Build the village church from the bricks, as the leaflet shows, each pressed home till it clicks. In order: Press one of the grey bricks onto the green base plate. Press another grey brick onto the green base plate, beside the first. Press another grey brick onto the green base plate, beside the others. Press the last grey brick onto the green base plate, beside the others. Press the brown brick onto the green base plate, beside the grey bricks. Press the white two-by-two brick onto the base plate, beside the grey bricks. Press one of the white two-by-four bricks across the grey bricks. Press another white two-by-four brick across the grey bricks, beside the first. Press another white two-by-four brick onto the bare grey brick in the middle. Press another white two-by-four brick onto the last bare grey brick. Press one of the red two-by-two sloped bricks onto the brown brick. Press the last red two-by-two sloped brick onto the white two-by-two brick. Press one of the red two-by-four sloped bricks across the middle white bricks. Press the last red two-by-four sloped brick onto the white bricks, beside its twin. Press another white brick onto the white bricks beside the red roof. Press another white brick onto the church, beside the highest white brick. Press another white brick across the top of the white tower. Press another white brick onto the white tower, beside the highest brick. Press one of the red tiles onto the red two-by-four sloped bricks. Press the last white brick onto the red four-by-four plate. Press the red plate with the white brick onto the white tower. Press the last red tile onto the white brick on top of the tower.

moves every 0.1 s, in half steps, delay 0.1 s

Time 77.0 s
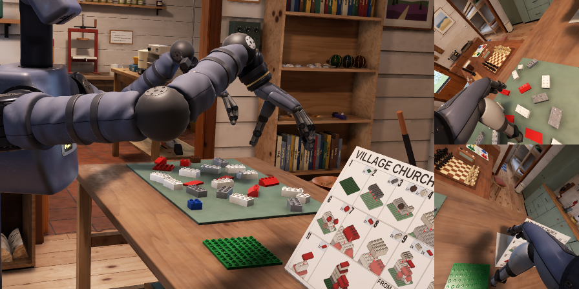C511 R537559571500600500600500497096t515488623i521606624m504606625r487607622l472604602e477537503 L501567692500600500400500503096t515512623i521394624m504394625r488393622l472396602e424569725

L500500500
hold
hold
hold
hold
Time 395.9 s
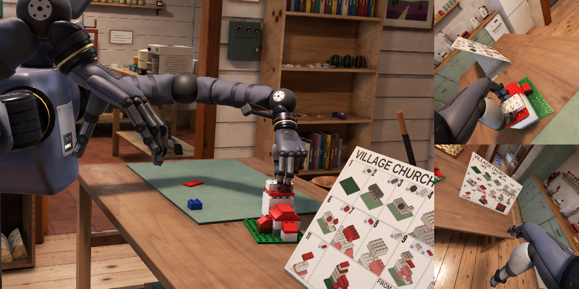C511 R465546464500600500600500497096t515488623i521606624m504606625r487607622l472604602e382550454 L545594617497600497484502599025t515475624i523435625m506435625r490458556l478458551e479544684

L499506502
L499504502
hold
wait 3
L500500500
L500496500
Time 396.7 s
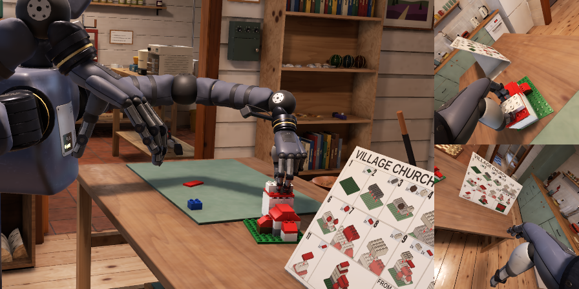C511 R465546464500600500600500497096t515488623i521606624m504606625r487607622l472604602e382550454 L545595617497600497484502599025t515475624i523435625m506435625r490458556l478458551e479545684

L499496502
L499498502
L498504499
L498508499
L500516500504502501500
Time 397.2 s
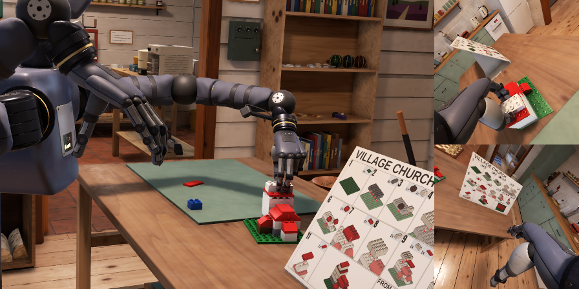C511 R465546464500600500600500497096t515488623i521606624m504606625r487607622l472604602e382550454 L545595617497600497484502599025t515475624i523435625m506435625r490458556l478458551e479545685

L500524500509502502500
L500530500512500501500e508496486
L500536500512500504500e505498486
L500538503505500504500e505510494
L501540506494500501500e497522510
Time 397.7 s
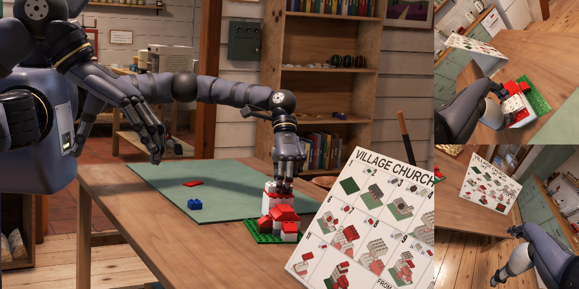C511 R464546464500600500600500497096t515488623i521606624m504606625r487607622l472604602e382550454 L545596617497600503485496599025t515476624i523436624m506436623r490458556l478458551e480543682

L500540507483500499500
L500542507477502500500
hold
L502542501502500504500
L501542496516500505500
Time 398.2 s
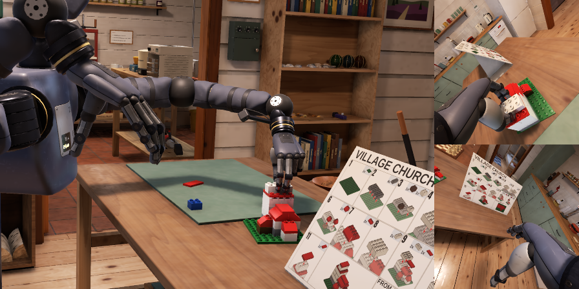C511 R464546464500600500600500497096t515488623i521606624m504606625r487607622l472604602e382550454 L545596617499600491484509598025t515475624i523435625m506435624r490458556l478458551e478547686

L501542496525502507500
L501542498521502506500
L502536501511500506500
L501518506498500503500
L500502507487500500500
